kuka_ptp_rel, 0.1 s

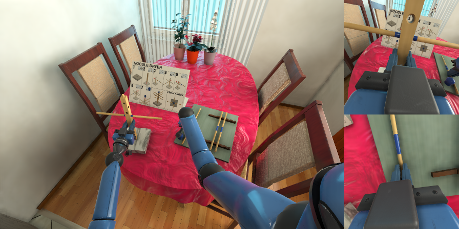R joints 1 33 65 -13 -81 39, 689 -274 30, 28 -23 -93, -64 -77 0, 8. L joints -11 12 84 59 -12 -58, 710 53 166, 93 -36 0, -36 -93 0, 23. Torso joints 610. Base. Head -14 45. Camera 110 -20 782, 69 -18 -70, -25 -97 0

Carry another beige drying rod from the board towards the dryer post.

R: PTP_REL {A1 -0.15, A2 -0.08, A3 3.19, A4 0.41, A5 -3.02, A6 -0.22}
R: GRIP(0.0)
L: GRIP(0.0)
